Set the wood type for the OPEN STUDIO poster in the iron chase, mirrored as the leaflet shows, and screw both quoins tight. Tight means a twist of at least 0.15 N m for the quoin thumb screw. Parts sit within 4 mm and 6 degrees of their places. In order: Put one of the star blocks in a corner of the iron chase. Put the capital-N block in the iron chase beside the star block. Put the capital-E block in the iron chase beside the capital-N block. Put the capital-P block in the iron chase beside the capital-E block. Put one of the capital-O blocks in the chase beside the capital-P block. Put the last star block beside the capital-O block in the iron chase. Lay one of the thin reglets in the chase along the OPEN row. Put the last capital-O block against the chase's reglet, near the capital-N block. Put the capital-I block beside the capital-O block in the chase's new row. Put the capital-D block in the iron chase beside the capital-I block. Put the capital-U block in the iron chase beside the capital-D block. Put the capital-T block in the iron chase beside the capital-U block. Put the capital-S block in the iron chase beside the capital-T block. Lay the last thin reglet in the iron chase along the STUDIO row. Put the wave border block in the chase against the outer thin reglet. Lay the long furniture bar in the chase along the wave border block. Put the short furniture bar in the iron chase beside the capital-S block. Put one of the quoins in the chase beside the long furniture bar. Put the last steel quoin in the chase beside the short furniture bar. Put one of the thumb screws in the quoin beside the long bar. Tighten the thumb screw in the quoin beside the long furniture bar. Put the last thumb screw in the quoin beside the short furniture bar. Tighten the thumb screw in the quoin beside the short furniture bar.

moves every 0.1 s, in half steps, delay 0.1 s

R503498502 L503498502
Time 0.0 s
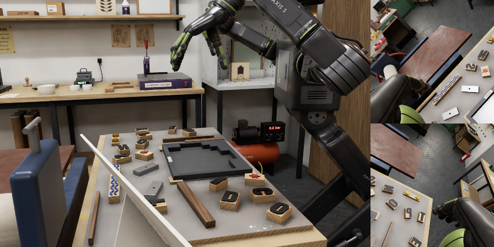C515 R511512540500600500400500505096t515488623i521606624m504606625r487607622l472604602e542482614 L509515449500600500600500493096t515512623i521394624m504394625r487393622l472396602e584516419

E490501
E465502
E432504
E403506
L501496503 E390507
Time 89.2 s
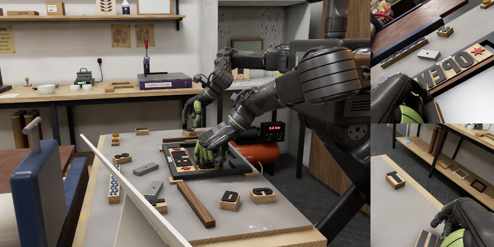C515 R504580553472594481443500582035t515513624i515580626m506543574r490541566l478539560e549523614 L517587466492598517598504518033t515486625i515421626m506455563r490457556l478459551e564517391

L508486499495496529500m500501504r500502504l500500502
L506486501496496534500m500501506r500501503l500501503
L494490499498498524500t500499500m500500506r500502507l501502506
L483496495m500500506r500501504l500501504e495498503
L479498492m500501505r500500503l500500503
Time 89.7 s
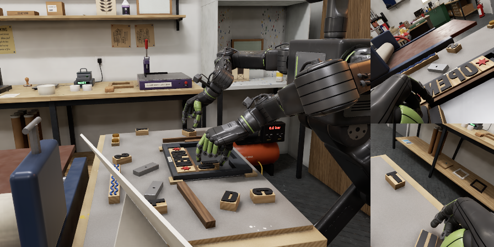C515 R504580553472594481443500582035t515513624i515580626m506543574r490541566l478539560e549523614 L517584466470594514594527520035t515488625i515419626m506456567r490458559l478459553e564522391

L483498493r500500502l500500502
L489498496r500500502
hold
L506496499r500501501l501500501
L514490501
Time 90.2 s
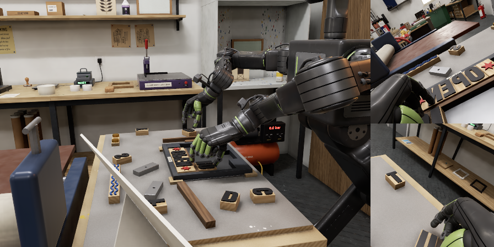C515 R504580553472594481443500582035t515513624i515580626m506543574r490541566l478539560e549523614 L512584465468594513594529520036t515489625i515419626m506457573r490459564l478460558e564521391

L512482500
L507474497500498500500m500500501r500500501
L507468483503490496500
L509468463505478495500l500500501e517478483
L515480440508466491500e527486475
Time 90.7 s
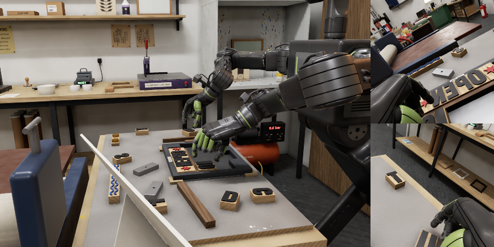C515 R504580553472594481443500582035t515513624i515580626m506543574r490541566l478539560e549523614 L514579463469594513593528523034t515487625i515419626m506457574r490460566l479460559e565518390

L519492420510456490500e537494466
L522498404514446490500e546502462
L524500395518440491500e554502461
L526502391518438491500
L524504393518440493500
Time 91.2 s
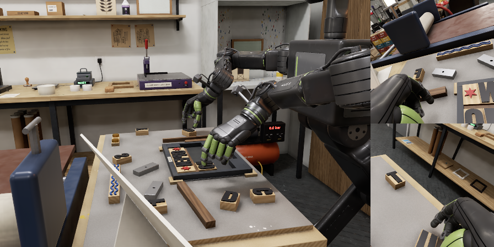C515 R504580553472594481443500582035t515513624i515580626m506543574r490541566l478539560e549523614 L519577441472595512576515563034t515487625i515419626m506457574r490460566l479460560e576517381

L524510405517446497500
L519512420514454499500
L515512440510464500500e533504486
L510510459506476501500
L506504481504488501500
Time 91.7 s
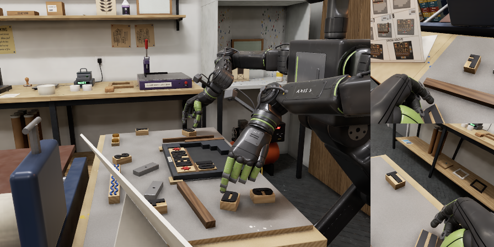C515 R504580553472594481443500582035t515513624i515580626m506543574r490541566l478539560e549523614 L524579418469594512540501592034t515487625i515419626m506457574r490460566l479460560e591520373

hold
hold
L502508500t500504500i500496500
L502518500498500500500
L502524500
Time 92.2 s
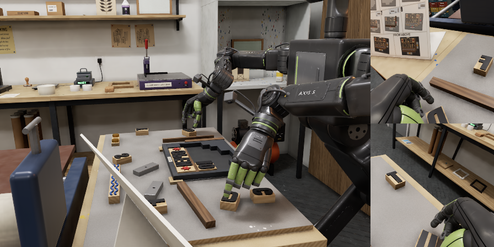C515 R504580553472594481443500582035t515513624i515580626m506543574r490541566l478539560e549523614 L524581415468594513535499594035t515488625i515418626m506457574r490460566l479460560e592520372

L502526502
L502518502
L502510500
hold
hold
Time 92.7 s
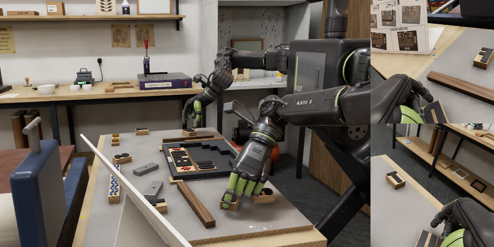C515 R504580553472594481443500582035t515513624i515580626m506543574r490541566l478539560e549523614 L524587415468594512535500594040t515491625i515416626m506457574r490460566l479460560e591523373

hold
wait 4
L500500500t500489500i500511500
L500504500t500495500i500503500
Lt500497500i500502500
Lt500499499i500504499
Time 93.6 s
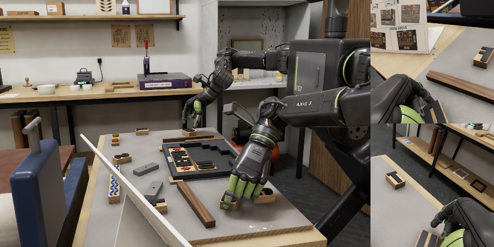C515 R504580553472594481443500582035t515513624i515580626m506543574r490541566l478539560e549523614 L524588415468594512535500594032t515485625i515421626m506457574r490460566l479460560e591523373

Lt501493499i501511498m500500499r500500498l500500499
Lt501488499i501515498m500500497r500500497l500500497
Lt501485498i501514498r500500497l501500497
L502496500t501484498i501514498m500500497r500500497
L502486500m500500497r500500497l501499498
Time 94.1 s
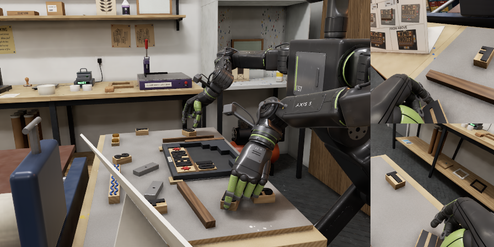C515 R504580553472594481443500582035t515513624i515580626m506543574r490541566l478539560e549523614 L524588415468594512535500594029t515485624i515424625m506457571r490460563l479460557e591523373

L502472500i502515498m500500497r500500497l500500498
L502460500m500500497r500500497l500500498
Re498500500 L502452502500502500500m500500497r500499497l500500498e505476497
L499450516500508500500
L495454536500518500500m500500497r500499498l500499498
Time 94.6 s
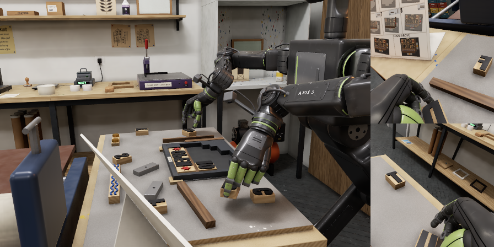C515 R504580553472594481443500582035t515513624i515580626m506543574r490541566l478539560e549523614 L524579416468594512536500593029t515485624i515424626m506457566r490459559l479460554e592520372

L491470557500530500500
L488488575500540500500
L486498589500546500500m500499499r499499499l500499499e460496519
L484498599500550500500e453494524
L483496601500552500500e452492526
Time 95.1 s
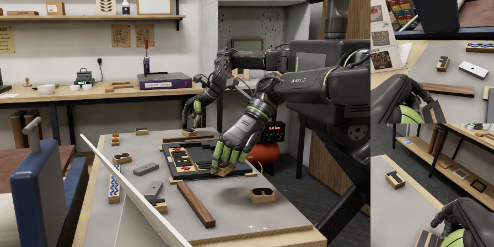C515 R504580553472594481443500582035t515513624i515580626m506543574r490541566l478539560e549523614 L522574432473594520561500579029t515485624i515424626m506456564r490459557l478459552e586517375

L483496601502554500500e456494526
R502498500 L483502601502554502500e453496532
L483508601502552502500
L485512591500546500500
L488516575500540500500
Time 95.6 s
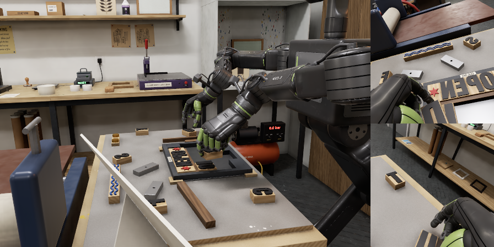C515 R504580553472594481443500582035t515513624i515580626m506543574r490541566l478539560e549522614 L517575463487594531593500537030t515485624i515424626m506456563r490458556l478458551e572516384

L490516555502530500500
L493514535502520500500e483504515
L499508518
hold
hold
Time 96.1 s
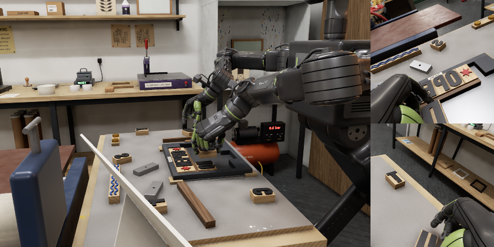C515 R504580553472594481443500582035t515513624i515580626m506543574r490541566l478539560e549523614 L515579474494594532598500517030t515485624i515424626m506456563r490458556l478458551e565518390

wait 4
L503498496
hold
hold
hold
R502508498t500496500i500504500 L504512503498502500500
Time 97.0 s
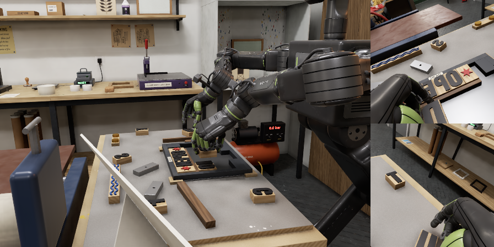C515 R504580553472594481443500582035t515513624i515580626m506543574r490541566l478539560e549523614 L515579474494594533598500518030t515485624i515424626m506456563r490458556l478458551e565518390

R502518500500500502500 L503524505
R500526500 L502528502498502500500
R502526500 L502526500
R502518498 L502520498
R502510498 L502512498
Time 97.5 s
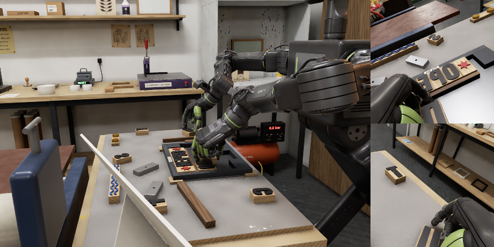C515 R504586554472594481443499582040t515509624i515584626m506543574r490541566l478539560e549525614 L515585474495595531599500516030t515485624i515424626m506456563r490458556l478458551e564521391

L503504493
L504500489
hold
hold
hold
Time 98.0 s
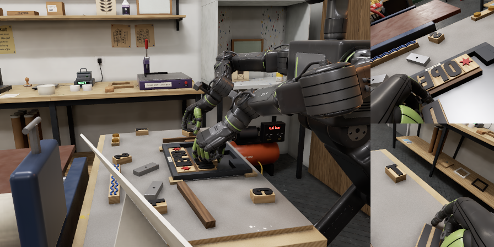C515 R504587553472594481443499582040t515509624i515584626m506543574r490541566l478539560e549526614 L515587473495595532599500516030t515485624i515424626m506456563r490458556l478458551e565523390

R502502500t500506500i500490500 L504498499500498502500t500492499i501507499
R502504498e496496497 L504498499499498504500t500499500i500500501
R502502498i500495500 L504498499499500506500t500502500i500498500
Rt501500500i500498500 L504496499499500508500t500504500i500497500
Rt501505500i501493499m500500499l500500499 L506494499497496516500
Rt500511499i501487498m500500497r500500497l501500497 L508488499496496524500e497510506
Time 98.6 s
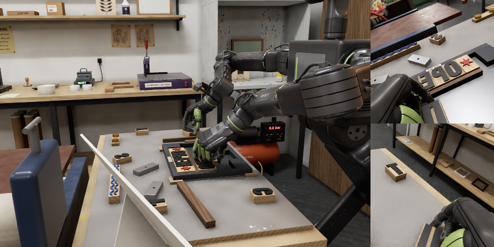C515 R504588553472594481443499582033t515513624i515577626m506543574r490541566l478539560e548526614 L516587473491595531598504517033t515487624i515421626m506456563r490458556l478458551e565524390

Rt500515498i501485497 L510488502494496531500t500499500i500499500m500501504r500500503l500501501e495518507
R502496500i501487498m500500497r500500497l501501497 L506488501496494534500m500500506r500501504l501503503e494526509
R502486500t501516498i502485497m500500497r500500497l501500498 L494492499498496522500m500500506r501503505l501503504
R502472498m500500497l500500498 L483494495m500500506r500501505l501501505
R502460498m500500497r500500497l500500498 L479498492r500500504
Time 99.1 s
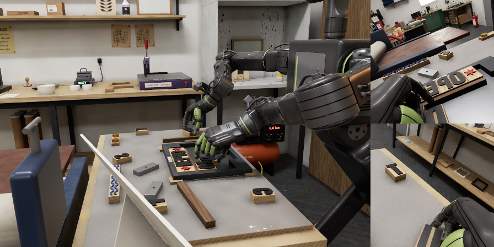C515 R504588554472594481443499582030t515514624i514575625m506544570r490541562l479540556e548525614 L516584473468591527594527520035t515488624i515420626m506456568r490459560l478460554e564528391

R503452494 L483498493m500500503r500499503l500500503
R504450478500492500500m500500497r500501497l500501498 L489498496
R508454459500480500500 Lr500500501l500500501
R509468443500472500500m500500497r500501498l500501498 L506496499
R510482435500470500500 L514492501
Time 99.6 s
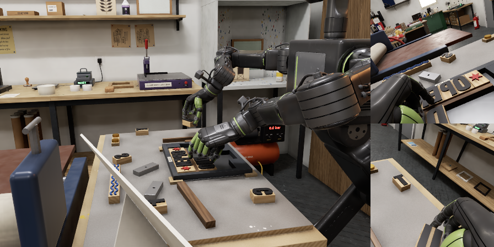C515 R504576549473594479437499578030t515514624i515575625m506544565r490541558l479541553e548521613 L511584472467591526594528520035t515488624i515420626m506456573r490459565l479461559e565528391

R511490429500468500500e471490470 L512482500e502500500
R512494427500466500500m500501499r499501499l500501499e471490468 L504470499e500478498
R514496423500464500500e470494466 L492460488497500495500m500500501
R513496419498462502500 L478456478492500490500r500500501l500500501
R511500417498460500500 L460470464486500485500
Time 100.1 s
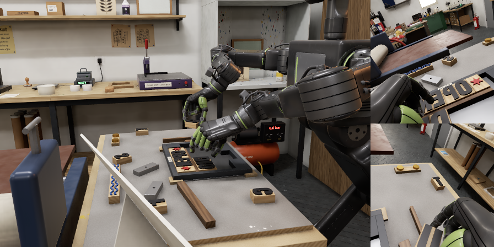C515 R507573530481594472417499555031t515514624i515575625m506544563r490542556l478542551e540519605 L512578471468591525594527520034t515487624i515420626m506457574r490460565l478461559e565523390

R511500417500460500500 L448482452484500479500
R513498417500462500500e471496458 L438488442480500474500e502474500
R513500417500462500500e474494456 L434492439480500474500e494460511
R513502417498460500500e475500457 L439496444482500476500e486456522
R511504421498462502500e479502459 L448494454484500479500e483466523
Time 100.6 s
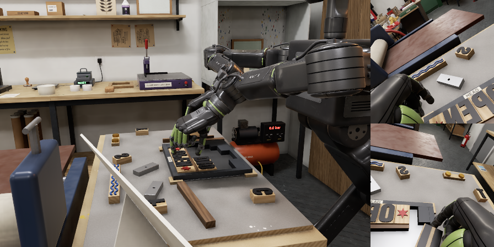C515 R511574507493594467402500522031t515514624i515575625m506545563r490542556l478542551e532519593 L498574457487599510598511517034t515487624i515420626m506456574r490460566l478461560e565512390

R511508429498466502500 L461498466487500483500
R512512437500470500500 L474498477492500490500
R510512447500474500500 L488498488
R506512456498478502500 L499498496498500500500
R506510467498484502500
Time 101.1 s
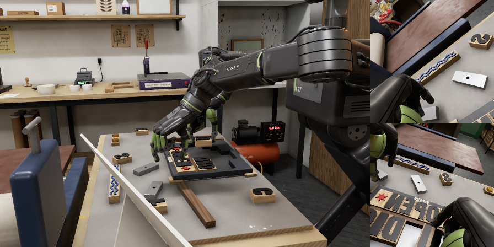C515 R514577488503594466400500491031t515514624i515575625m506545563r490542556l478542551e527521583 L488574448500600501599500517034t515487624i515420626m506456574r490460566l478461560e562508394

R505510474500488500500
R503506484
R503500496500498500500
Re500492500
hold
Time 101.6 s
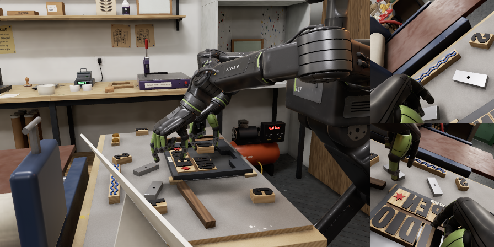C515 R514579482506594467402500481031t515514624i515575625m506545563r490542556l478542551e525522579 L488574448500600500599500517034t515487624i515420626m506456574r490460566l478461560e562508394

R502498500
hold
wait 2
L502496502
hold
hold
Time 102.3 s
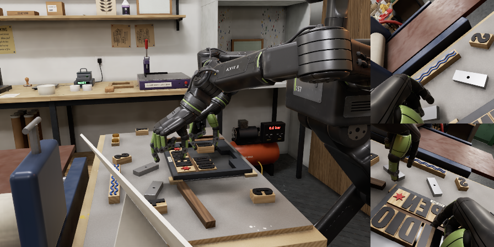C515 R514579482506594466402500481031t515514624i515575625m506545563r490542556l478542551e525521579 L489574448500600500599500517034t515487624i515420626m506456574r490460566l478461560e562507394

hold
R500510500
R498524502500500498500
R500530502
R500526502
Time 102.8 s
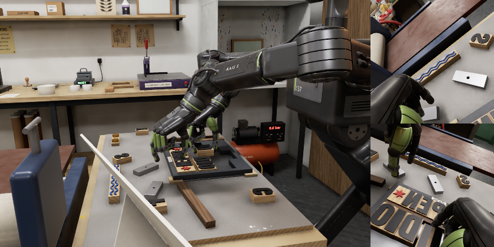C515 R514583482507594467402501481031t515514624i515575625m506545563r490542556l478542551e525523579 L488574448500600500599500517034t515487624i515420626m506456574r490460566l478461560e562507394

R502520500
R502512498
R505506495
R503502493
R503498494
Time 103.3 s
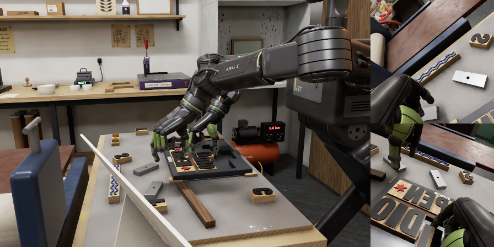C515 R514587482507594466402501481031t515514624i515574625m506545563r490542556l478542551e525527578 L488574448500600500599500517034t515487624i515420626m506456574r490460566l478461560e562507394

hold
hold
hold
R504498501500500502500t500508499i501493499
R504498501499500504500t499500500i500499500
R506496501499500506500t500498500i500502500
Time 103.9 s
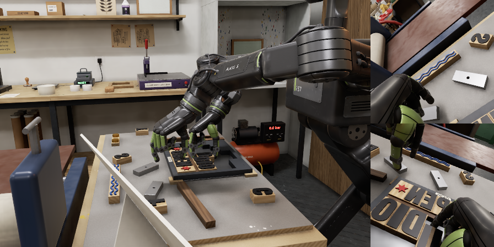C515 R514587481506594466402500482032t515514624i515575625m506545563r490542556l478542551e525527577 L488574448500600500599500517034t515487624i515420626m506456574r490460566l478461560e562507394

R506496501499500508500t500496500i500503500
R508494501497502516500
R508490501496504524500t500499500e498508487
R508488501494506531500t500502500i500503500m500499504r500498502l500499501
R506488501494506533500i500502500r500499504
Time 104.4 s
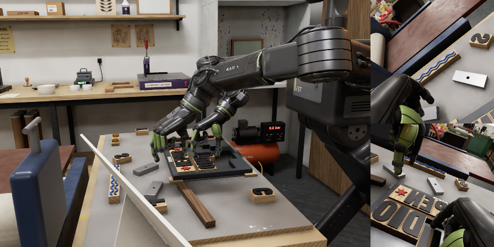C515 R515585481491593464403485484037t515510624i515578625m506545563r490542556l478542551e525529576 L488574448500600500599500517034t515487624i515420626m506456574r490460566l478461560e562507394

R494492499494504521500m500500506l501497503
R483496495m500500506r500500502l501497504
R478498496500502502500r500500502l501498503
R483498495r500500502
R489498496r500500502l500500501
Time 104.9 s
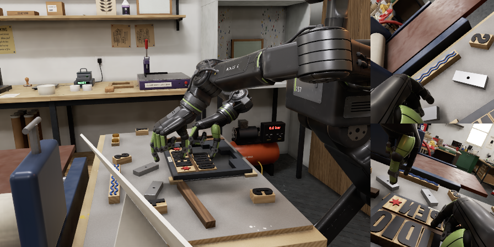C515 R511584480478590461405472487035t515512624i515580625m506544571r490541561l479538555e525532574 L488574448500600500599500517034t515487624i515420626m506456574r490460566l478461560e562508394

R494498499r500500502
R506496503l500501501e498490498
R513492505t500503500e498490500
R512482502l501501501
R506472503m500500501r500500502l501500502
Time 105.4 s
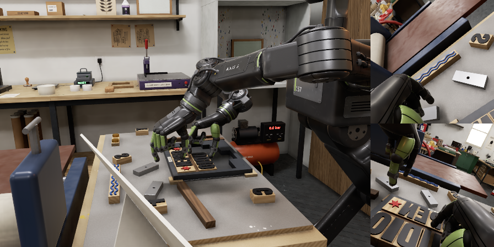C515 R512583480478590461405472487035t515512624i515580625m506544572r490541563l478539557e524531574 L488574448500600500599500517034t515487624i515420626m506456574r490460566l478461560e562507395

R491460517502500498500m500500502
R477456536505500497500l500500502
R461468558507500495500r500499501e519456563
R450486574511500494500m500500501
R437494588514500492500
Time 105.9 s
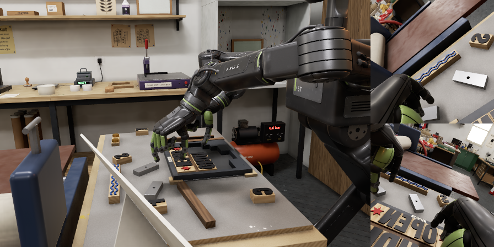C515 R505575489481592466404475486034t515513624i515580625m506544574r490540566l479539559e527523582 L488574448500600500599500517034t515487624i515420626m506456574r490460566l478461560e562507394

R431496597514500492500e542470579
R428496601514500492500e544470571
R428496601514502492500e540476556
R431496599514502492500e535480543
R431494599516500493500
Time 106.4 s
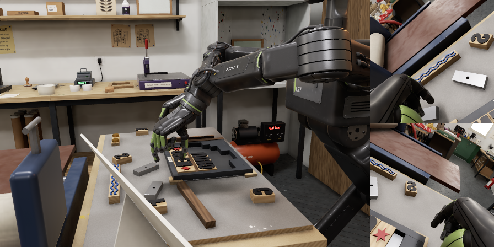C515 R486575516488597478403484484034t515513624i515580625m506544574r490540566l479539559e537516602 L488574448500600500599500517034t515487624i515420626m506456574r490460566l478461560e562508394

R429496599516500493500
R429500599516502493500
R429500599516502493500
R431504597514500492500e502490500
R439512586514500492500
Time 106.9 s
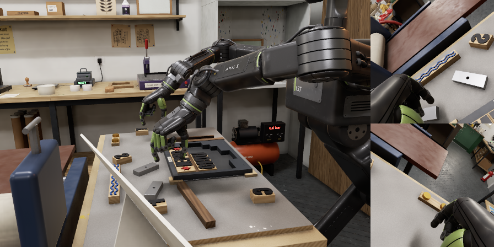C515 R469575541495599490402493483034t515513624i515580625m506544574r490540566l479539559e543512608 L488574448500600500599500517034t515487624i515420626m506456574r490460566l478461560e562507394

R448516572513500494500
R462518554509500498500
R475514536506500499500
R488506518
hold
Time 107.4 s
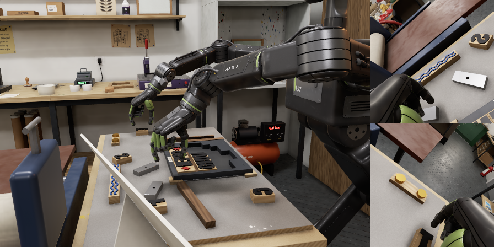C515 R455580559500600500401500483034t515513624i515580625m506544574r490540566l479539559e542513606 L488574449500600500599500517034t515487624i515420626m506456574r490460566l478461560e562507394

hold
hold
R502498498
hold
R502504498t500496500i500504500
R504512499500502498500
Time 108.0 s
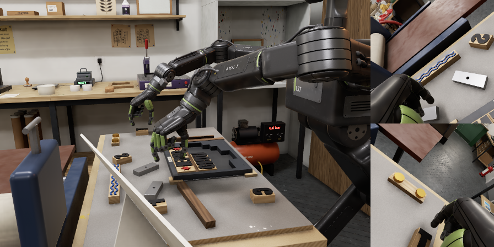C515 R455580560500600500401500483034t515513624i515580625m506544574r490540566l479539559e541513606 L488574449500600500599500517034t515487624i515420626m506456574r490460566l478461560e562507394

R504522499
R502526498
R502524498i500501500
R502514498
R502506498
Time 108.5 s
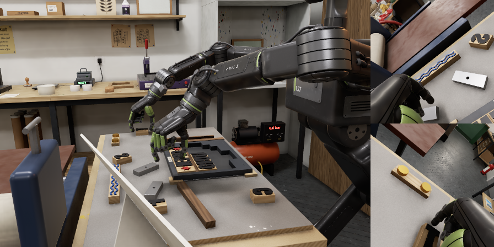C515 R456587559501600500401501484040t515509624i515584625m506544574r490540566l479539559e540516605 L488574449500600500599500517034t515487624i515420626m506456574r490460566l478461560e562507394

hold
hold
hold
R502500498t500511500i500489500
R502502498t500504500i500496500
Rt500503500i500497500
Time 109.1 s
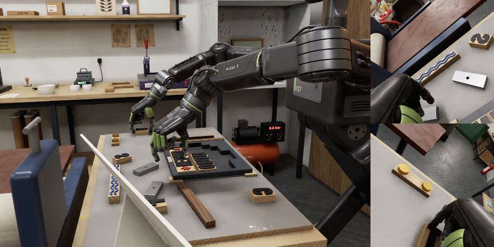C515 R456588559501600500401501484032t515514625i515579626m506544574r490540566l479539559e540516605 L488574449500600500599500517034t515487624i515420626m506456574r490460566l478461560e562507394

Rt501501500i501497500
Rt501507499i501491499m500500498r500500499l500500499
Rt501512498i501486498m500500497r500500497l501500497
Rt500514498i501486498m500500497
R502494498t501515498i502485498m500500497r500500497l501501497
R502484498m500500497r500500497e500488498
R502472498t501515498m500500497l500500498
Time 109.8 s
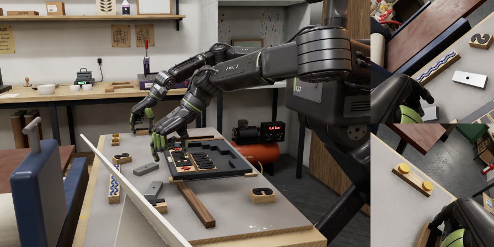C515 R456588559501600500401501484030t515516624i515576625m506544571r490540563l479540556e540517605 L488574449500600500599500517034t515487624i515420626m506456574r490460566l478461560e562507394

R502460498m500500497r500500497l500500498
R505452497
R513448484i501485497m500500497r500501497l500501498
R528452469
R542464449m500500497l500501498
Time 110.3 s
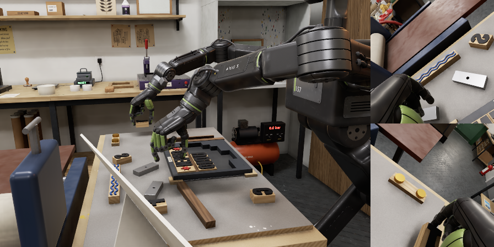C515 R457578558501600500401501484030t515516624i516576625m506544566r490540559l479540553e541512606 L488574449500600500599500517034t515487624i515420626m506456574r490460566l478461560e562508394

R555480433m500501498r500501499e497482493
R566490419e490484486
R573496412e487484481
R576500410500498498500r500501499
R575498412
